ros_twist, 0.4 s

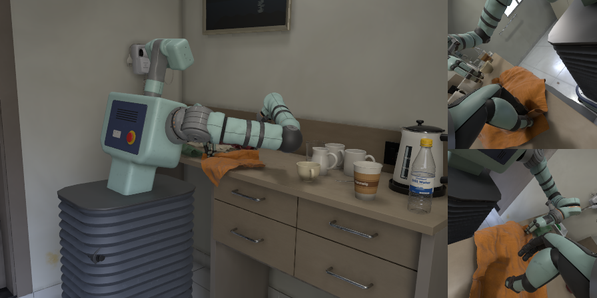R 475 -126 928, 0 0 -100, -24 97 0, 40, tips 12 13 105, 17 65 105, 4 65 105. L 429 75 860, 0 0 -100, 10 100 0, 0, tips 12 -31 106, 17 -41 105, 3 -41 106. Base. Camera -782 -1291 1259, 68 71 -20, 73 -69 2

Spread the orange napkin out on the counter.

right_twist: {linear: {x: 0.013, y: -0.009, z: -0.019}, angular: {x: 0.00, y: -0.01, z: -0.36}}
right_gripper: {position: 0.040}
right_thumb: {thumb_x: 0.000, thumb_y: 0.000, thumb_z: 0.000}
right_index: {index_x: 0.000, index_y: 0.000, index_z: 0.000}
right_middle: {middle_x: 0.000, middle_y: 0.000, middle_z: 0.000}
left_twist: {linear: {x: 0.000, y: 0.000, z: 0.000}, angular: {x: 0.00, y: 0.00, z: 0.00}}
left_gripper: {position: 0.000}
left_thumb: {thumb_x: 0.000, thumb_y: 0.000, thumb_z: 0.000}
left_index: {index_x: 0.000, index_y: 0.000, index_z: 0.000}
left_middle: {middle_x: 0.000, middle_y: 0.000, middle_z: 0.000}
cmd_vel: {linear: {x: 0.000, y: 0.000}, angular: {z: 0.000}}
